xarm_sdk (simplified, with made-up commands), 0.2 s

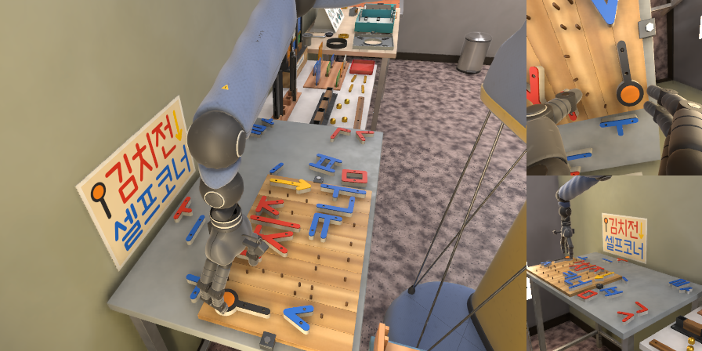R 781 198 73, 1 2 -100, 56 83 2, 108, tips 0 -66 176, 15 64 178, -15 64 178. Base. Camera 685 655 724, 4 -78 -62, -100 0 -5
arm.set_servo_cartesian([780.7, 197.6, 73.5, 179.0, -0.3, 146.1])
arm.set_gripper_position(604)
arm.move_thumb(0.0, -66.4, 176.4)
arm.move_index(15.2, 64.4, 178.3)
arm.move_middle(-15.2, 64.4, 178.4)
base.move(0.0, 0.0, 0.0)

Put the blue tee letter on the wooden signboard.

arm.set_servo_cartesian([832.7, 175.5, 70.2, 178.7, 0.0, 149.1])
arm.set_gripper_position(608)
arm.move_thumb(0.0, -66.7, 176.4)
arm.move_index(15.2, 64.9, 178.2)
arm.move_middle(-15.2, 64.8, 178.3)
